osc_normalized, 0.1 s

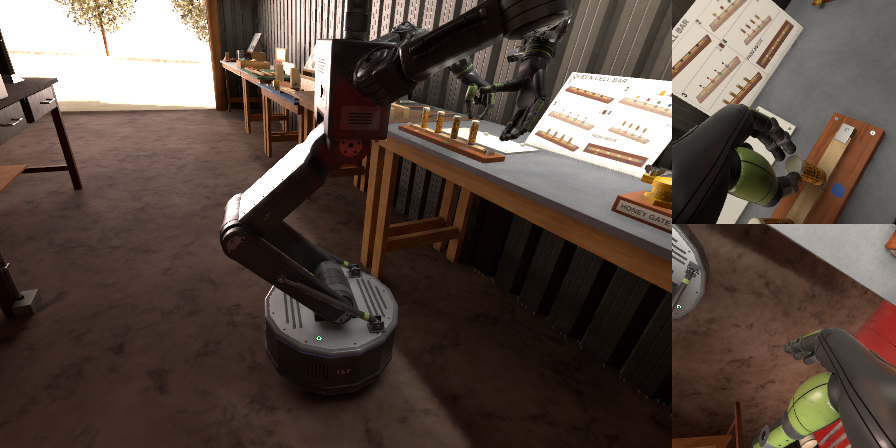R 288 -307 1011, -87 -17 -47, 50 -30 -81, 96, tips 15 -12 123, 21 106 124, 4 106 125, -13 107 122, -28 104 102. L 462 39 948, 5 -1 -100, -96 29 -5, 20, tips 15 -30 124, 24 -64 125, 7 -64 125, -10 -40 66, -22 -39 59. Base. Camera -233 -1052 1132, 19 87 -45, 98 -19 5

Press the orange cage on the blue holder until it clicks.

[0.000, 0.000, 0.000, 0.000, 0.000, 0.000, -1.00, 0.000, 0.000, 0.000, 0.000, 0.000, 0.000, 0.000, 0.000, 0.000, 0.000, 0.000, 0.000, 0.000, 0.000, 0.000, 0.000, 0.000, 0.000, 0.000, 0.000, 0.000, 0.76, 0.000, -0.008, 0.000, 0.000, 0.007, 0.000, 0.000, 0.007, 0.000, 0.000, 0.000, 0.000, 0.000, 0.000, 0.000, 0.000, 0.000, 0.000]
